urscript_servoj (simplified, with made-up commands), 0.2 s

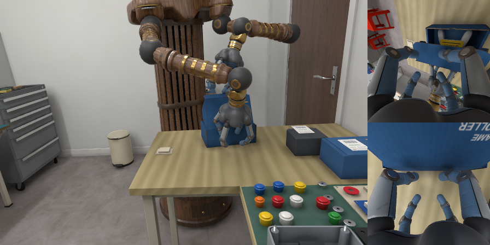R joints 24 74 -97 57 99 -90 7, 735 -141 64, -38 13 -91, 84 46 -29, 76, tips 0 -48 179, 47 0 179, 0 48 179, -48 0 179. L joints 29 77 -88 111 82 -70 15, 595 -107 252, 1 -45 -89, -41 81 -42, 76, tips 0 48 179, 47 0 179, 0 -48 179, -48 0 179. Torso joints 387. Base. Camera 1510 -675 440, -88 36 -31, 40 91 -8
right: servoj([0.4128, 1.2912, -1.6942, 0.9901, 1.7326, -1.5675, 0.1160])
right: rq_move(156)
right: set_thumb([0.000, -0.048, 0.179])
right: set_index([0.047, 0.000, 0.179])
right: set_middle([0.000, 0.048, 0.179])
right: set_ring([-0.048, 0.000, 0.179])
left: servoj([0.5145, 1.3491, -1.5329, 1.9438, 1.4357, -1.2215, 0.2542])
left: rq_move(156)
left: set_thumb([0.000, 0.048, 0.179])
left: set_index([0.047, 0.000, 0.179])
left: set_middle([0.000, -0.048, 0.179])
left: set_ring([-0.048, 0.000, 0.179])
set_torso([0.387])
set_base([0.000, 0.000, 0.0000])

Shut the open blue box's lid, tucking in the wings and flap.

right: servoj([0.4270, 1.2893, -1.6948, 1.0261, 1.7288, -1.5659, 0.1385])
right: set_index([0.048, 0.000, 0.179])
left: servoj([0.5321, 1.3198, -1.5664, 1.9705, 1.3769, -1.2011, 0.2641])
left: set_index([0.048, 0.000, 0.178])
set_base([0.000, 0.000, -0.0002])
